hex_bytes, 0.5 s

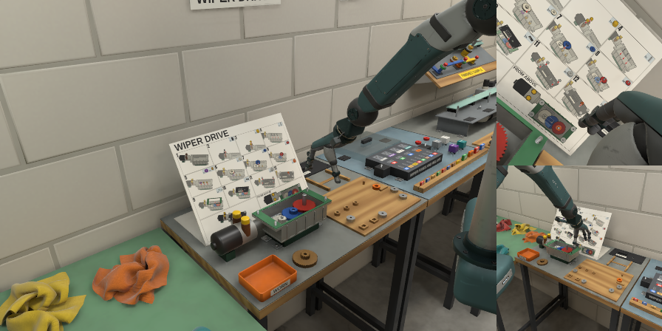R 199 477 978, 0 100 0, -57 0 82, 96, tips 15 -12 123, 21 104 125, 4 107 125. Base. Camera 1472, -2 41 91, 100 4 0

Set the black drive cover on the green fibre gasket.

800800800800800800000800800800800800800800800800EA1823886
